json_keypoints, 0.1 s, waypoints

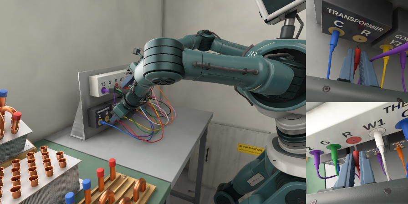R 610 109 1064, 70 15 -70, 0 -98 -21, 10. L 610 190 934, 70 -15 -70, -1 -98 20, 11. Base. Camera 118 815 1253, 42 -86 -30, -89 -45 2
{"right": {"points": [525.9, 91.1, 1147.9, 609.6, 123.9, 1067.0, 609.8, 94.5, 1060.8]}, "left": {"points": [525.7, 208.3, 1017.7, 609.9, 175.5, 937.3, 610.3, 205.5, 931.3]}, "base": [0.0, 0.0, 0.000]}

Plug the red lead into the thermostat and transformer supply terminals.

{"right": {"points": [541.7, 93.4, 1148.0, 625.4, 121.3, 1066.0, 625.3, 101.6, 1061.8]}, "left": {"points": [541.1, 210.1, 1017.6, 625.7, 182.7, 936.3, 625.8, 202.8, 932.3]}, "base": [-0.4, 0.0, 0.000]}
